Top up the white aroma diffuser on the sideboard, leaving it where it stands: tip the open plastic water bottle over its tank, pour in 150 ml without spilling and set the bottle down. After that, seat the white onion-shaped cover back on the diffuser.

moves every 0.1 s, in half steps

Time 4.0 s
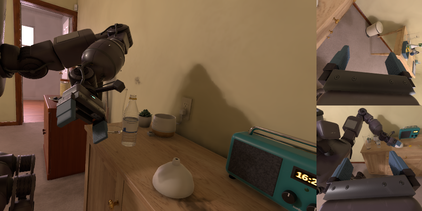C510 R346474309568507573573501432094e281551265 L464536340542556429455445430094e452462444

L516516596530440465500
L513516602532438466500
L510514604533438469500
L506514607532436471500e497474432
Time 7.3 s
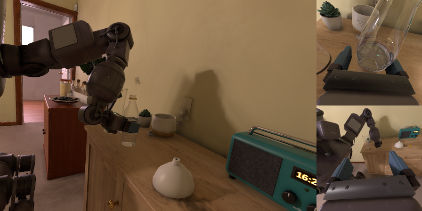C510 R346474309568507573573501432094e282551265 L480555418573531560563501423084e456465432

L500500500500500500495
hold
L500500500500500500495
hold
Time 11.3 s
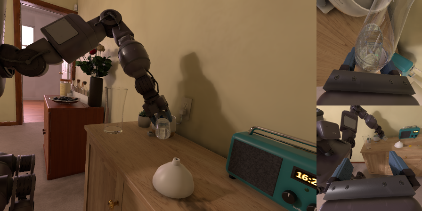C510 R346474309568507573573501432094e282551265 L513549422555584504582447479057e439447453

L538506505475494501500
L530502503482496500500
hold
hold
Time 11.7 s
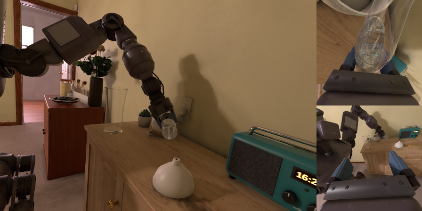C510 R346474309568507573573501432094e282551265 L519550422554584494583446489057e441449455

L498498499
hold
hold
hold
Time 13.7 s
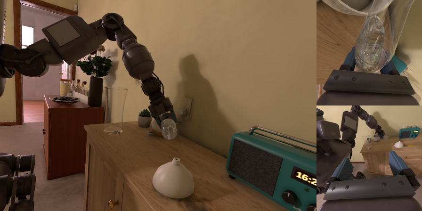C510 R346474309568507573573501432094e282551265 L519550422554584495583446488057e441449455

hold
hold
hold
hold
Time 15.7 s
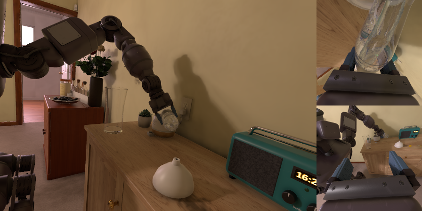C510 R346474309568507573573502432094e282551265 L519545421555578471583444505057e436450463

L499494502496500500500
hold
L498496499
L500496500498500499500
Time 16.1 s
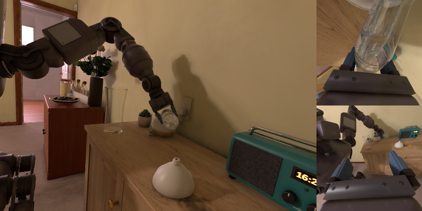C510 R346474309568507573573501432094e282551265 L519545421555578470583444506057e436451465

hold
L500496500496500500500
L498496499
L498496499
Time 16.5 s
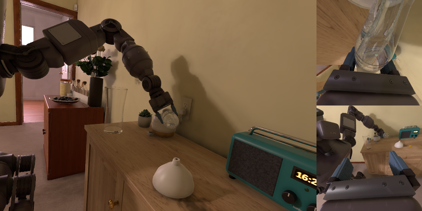C510 R346474309568507573573501432094e282551265 L519544421555577468583444507057e435452467

L499496502498500499500
L500496500
L500494500496500500500
hold
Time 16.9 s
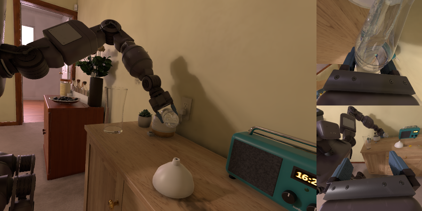C510 R346474309568507573573501432094e282551265 L519543421555576466583444508057e434453468

hold
L499496502498500499500
hold
L500496500496500500500
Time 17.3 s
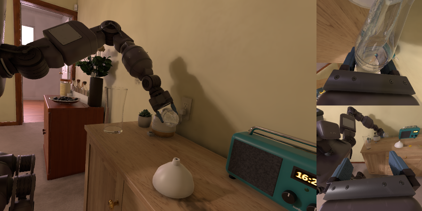C510 R346474309568507573573501432094e282551265 L519543421555576465582444509057e434453470

L500496500
L500496500
L500496500498502499500
hold
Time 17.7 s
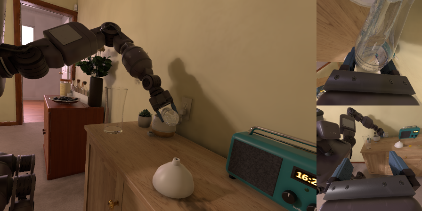C510 R346474309568507573573501432094e282551265 L519542421555575464582444509057e433455472

L500506500506500501500
L500518500520498501500e518476458
L498526499530500501500e527476444
L499530502535500501500e526486450
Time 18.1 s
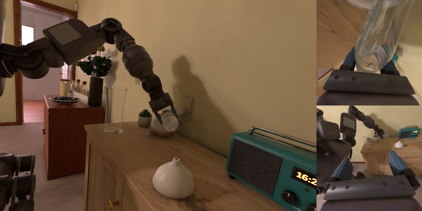C510 R346474309568507573573502432094e281551265 L519546421554579472583444503057e436452465

L500526504538500500500e524500465
L501522507539500501500
L500514509538500500500
L499510511533500500500
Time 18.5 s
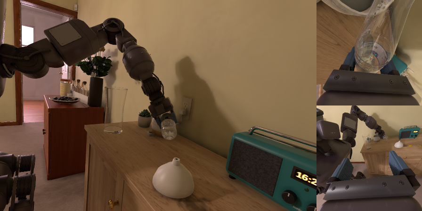C510 R346474309568507573573501432094e282551265 L519551423554584497583447487058e440453460

L498504508521500501500
hold
L500500500
hold
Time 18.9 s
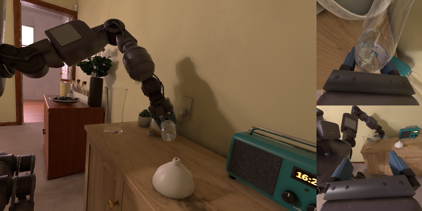C510 R346474309568507573573501432094e282551265 L519551423553585503584448483058e442454460

hold
hold
hold
hold
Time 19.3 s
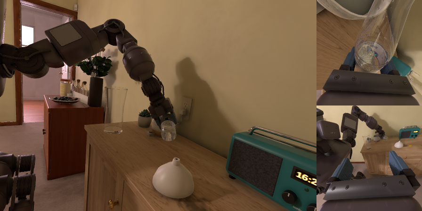C510 R346474309568507573573501432094e282551265 L519551423553585503584448483058e442454460

hold
hold
hold
hold
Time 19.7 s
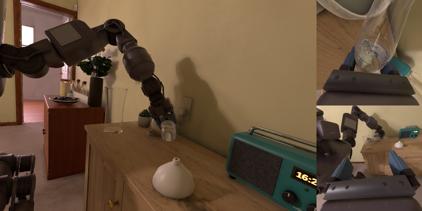C510 R346474309568507573573501432094e282551265 L519551423553585503584448483058e442454460

hold
hold
hold
hold
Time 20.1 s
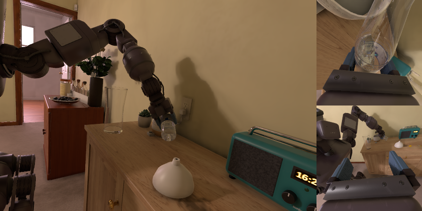C510 R346474309568507573573501432094e282551265 L519551423553585503584448483058e442454460

hold
hold
hold
hold
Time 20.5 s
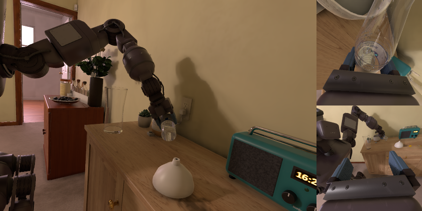C510 R346474309568507573573501432094e282551265 L519551423553585503584448483058e442454460

hold
hold
hold
hold
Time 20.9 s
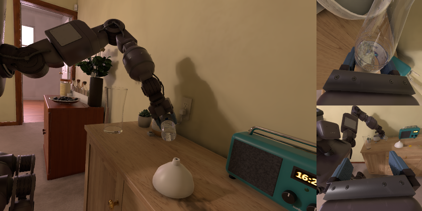C510 R346474309568507573573501432094e282551265 L519551423553585503584448483058e442454460

hold
hold
hold
hold
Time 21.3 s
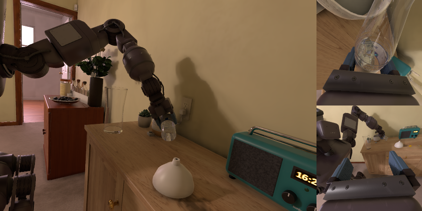C510 R346474309568507573573501432094e282551265 L519551423553585503584448483058e442454460

hold
hold
hold
hold
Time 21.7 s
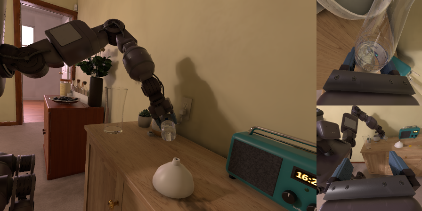C510 R346474309568507573573501432094e282551265 L519551423553585503584448483058e442454460

hold
hold
hold
hold
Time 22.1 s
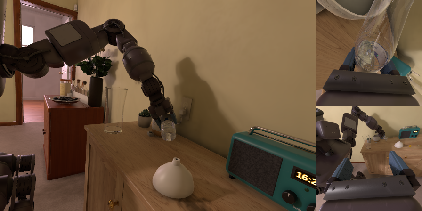C510 R346474309568507573573501432094e282551265 L519551423553585503584448483058e442454460

hold
hold
hold
hold
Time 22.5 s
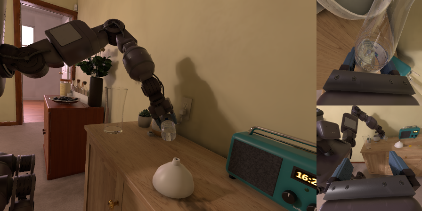C510 R346474309568507573573501432094e282551265 L519551423553585503584448483058e442454460

hold
hold
hold
hold
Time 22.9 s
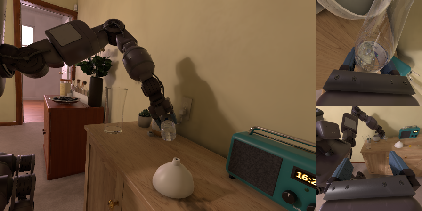C510 R346474309568507573573501432094e282551265 L519551423553585503584448483058e442454460

Le502492487
Le501486479
Le501484474
Le501484474
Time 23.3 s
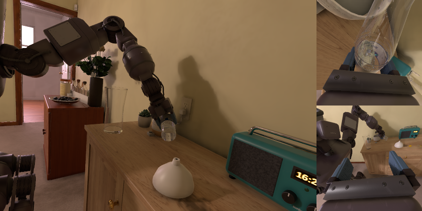C510 R346474309568507573573501432094e282551265 L519552423553585503584448483058e442452456

Le502484472
L500498500e502484472
Le503486470
Le502486468
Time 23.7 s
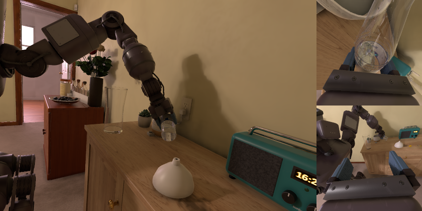C510 R346474309568507573573501432094e281550265 L519552423553585503584448483058e442449451

Le501484465
Le501486465
hold
hold
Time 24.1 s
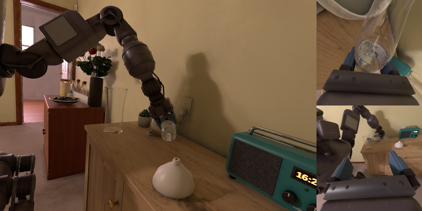C510 R346474309568507573573502432094e281551265 L519552423553585503584448483058e443446445

hold
hold
L482494496510502498500
L464490492521506497500
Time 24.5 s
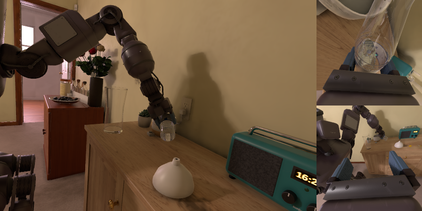C510 R346474309568507573573501432094e281551265 L518551423553585504584449482058e442446444

L453486491531508495500e486480487
R498500499 L453486491533508496500e490488497
L457490493536510495500e496498509
L460490492537510496500e501504512
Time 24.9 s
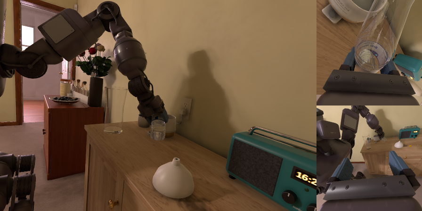C510 R346474309568507573573501432094e281550265 L509549421557580520580452465058e440442443

L461492493537510496500e505508503
L464492492536508495500e509512500
L463494493536510495500e512516503
L465494494537510496500e515518496
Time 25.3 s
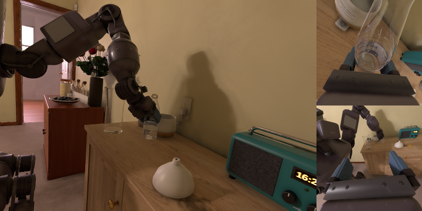C510 R346474309568507573573501432094e281551265 L500547420562569538575462446058e442445444

L465496494537510496500e519520489
L466498493537508496500
L464498492536510495500
L464500492536510495500
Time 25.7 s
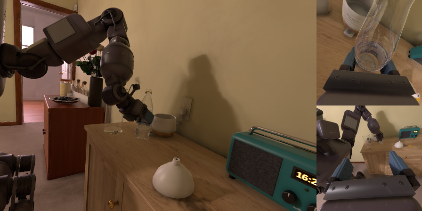C510 R346474309568507573573501432094e281551265 L493547418567555550570476433057e445449441

L463502489537510496500
L460506490537508496500e525530466
L459510489536508495500e525530452
L461514488533508496500e526536459
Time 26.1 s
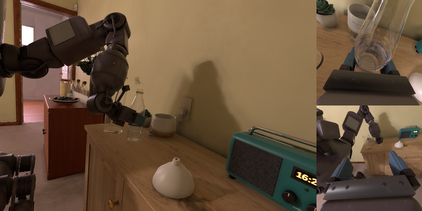C510 R346474309568507573573501432094e281551265 L485548416572538558565492425057e451455435

L471522491526508497500e524542458
L484530497517506497500
L493526497509502500500
L496520498504500502528
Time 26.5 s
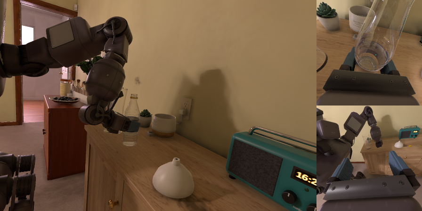C510 R346474309568507573573501432094e281551265 L482553415574531560563500422057e455462426

L500512500
hold
hold
hold
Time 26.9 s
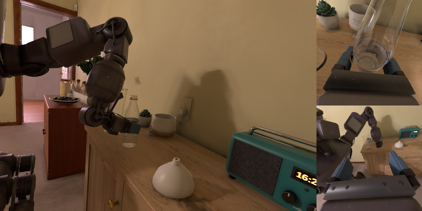C510 R346474309568507573573502432094e281551265 L482555415574531560563500422082e455462425

hold
hold
hold
hold
